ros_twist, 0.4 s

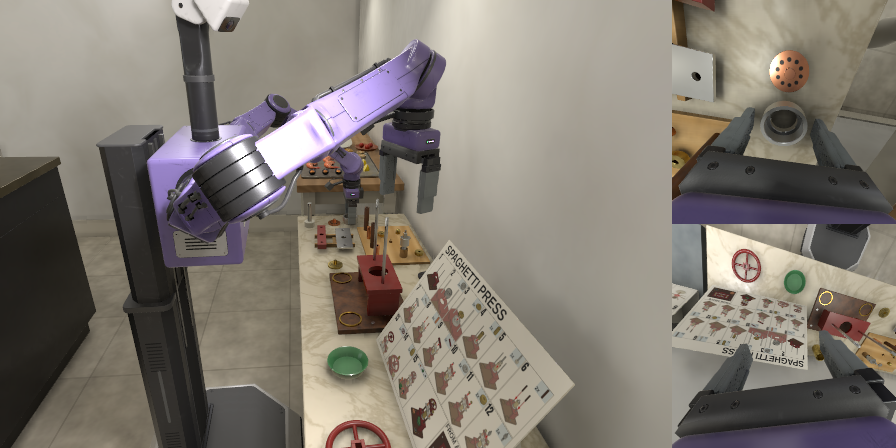R 438 -311 412, 0 0 -100, -41 91 0, 94. L 473 489 27, 0 0 -100, 2 100 0, 79. Base. Camera 229 -991 673, 12 90 -41, 99 -12 1

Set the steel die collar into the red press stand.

right_twist: {linear: {x: 0.000, y: 0.000, z: 0.000}, angular: {x: 0.00, y: 0.00, z: 0.00}}
right_gripper: {position: 0.094}
left_twist: {linear: {x: 0.000, y: 0.001, z: -0.001}, angular: {x: 0.00, y: 0.00, z: 0.00}}
left_gripper: {position: 0.039}
cmd_vel: {linear: {x: 0.000, y: 0.000}, angular: {z: 0.000}}
